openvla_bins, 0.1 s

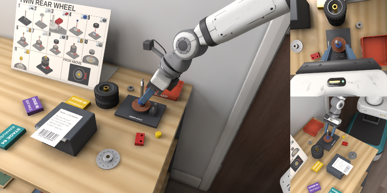R 6 -6 655, -48 56 68, 36 -58 73, 44. Camera 492, 4 -77 -63

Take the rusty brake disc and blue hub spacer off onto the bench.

124 133 133 128 128 128 103
